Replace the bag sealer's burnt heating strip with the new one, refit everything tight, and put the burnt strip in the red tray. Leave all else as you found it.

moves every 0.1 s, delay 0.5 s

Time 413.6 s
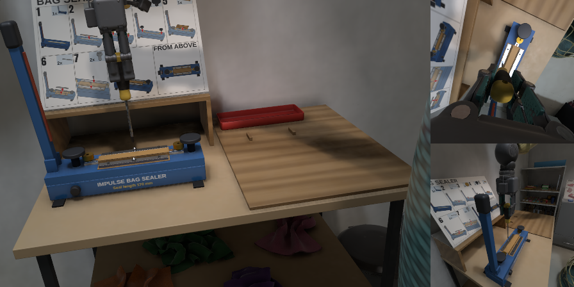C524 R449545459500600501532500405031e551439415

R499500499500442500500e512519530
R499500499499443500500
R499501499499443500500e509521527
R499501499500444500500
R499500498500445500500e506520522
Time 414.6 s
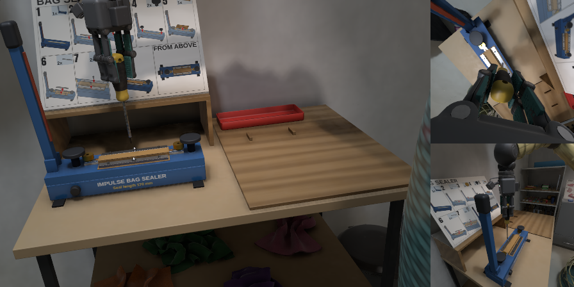C524 R448546459499600500557500582031e564456449

R502499499500448500500e504518514
R502500499499448500500
R502501500499447499500e502517512
R502500500500447499500
R501500499500447500500e502516510
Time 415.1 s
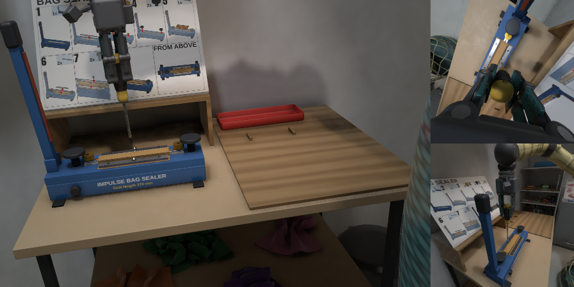C524 R448546458500600500456500590031e567467460

R501499499500447500500
R501500501500447500500e500516509
R500500500499449500500
R501501500499450499500e500516508
R501500501500449500500
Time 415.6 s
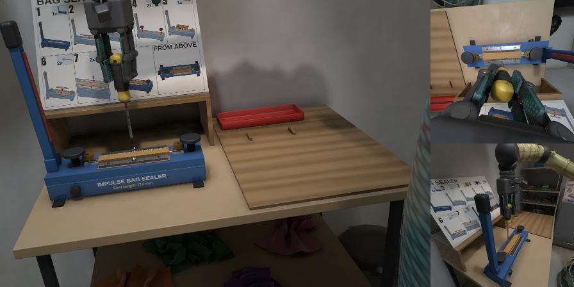C524 R449546458500600500401501511031e568476466

R501500500500450500500e500513506
R500499500500463500500e499512505
R500500500500483500500e499512505
hold
R500499499
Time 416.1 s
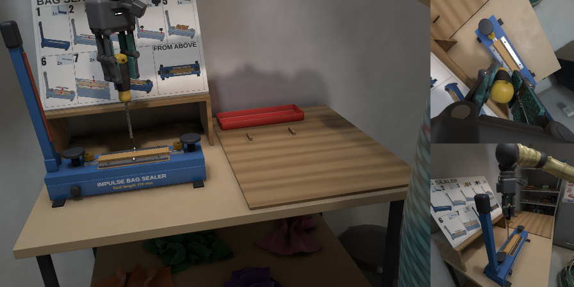C524 R450546458500600500438500422031e569485471

R500499499500500500500
hold
hold
hold
R501502499
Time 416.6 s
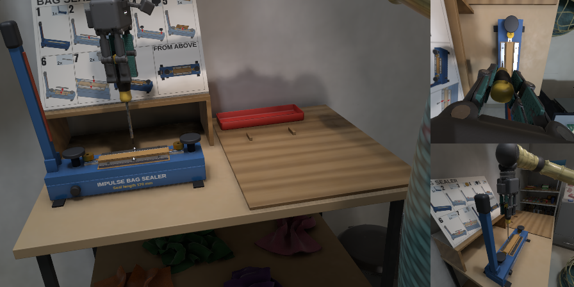C524 R450546459500600500487500401031e569491474

R502505499
R502507500
R501506500
R500505499500505500500e499503501
R500505499500512500500e499503501
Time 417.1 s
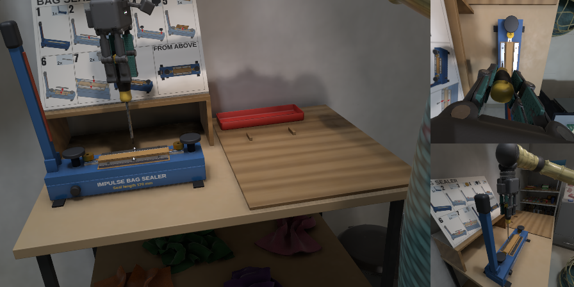C524 R450546459500600500487500401031e569491474

R500504499500528500500e499496498
R500503499500543500500e499492496
R499503499500549500500
R498504499500551499500e498489494
R498504499500551500500e497489494
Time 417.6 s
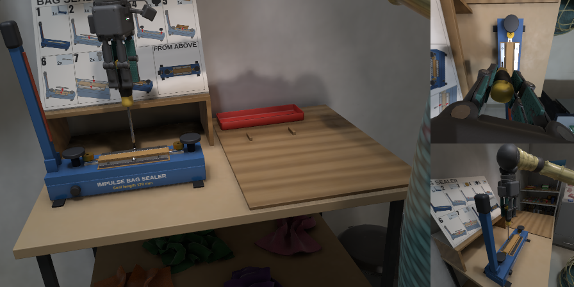C524 R450549459500600501483500401031e570492475

R498504499500551500500e498487493
R498504499500551500500e498488493
R498504499500552500500e498487493
R497504499500552500500e498487492
R497504500500553501500e497486491
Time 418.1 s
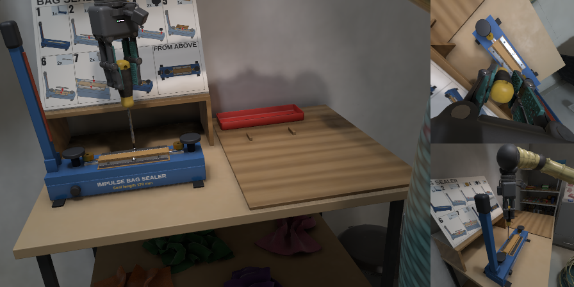C524 R450549458500600500419500441031e569487472

R497504500500554501500e498485490
R497504501501553501500e498485490
R497504501501554501500e497484489
R498504501501553501500e497483488
R498504502501554501500e497483487
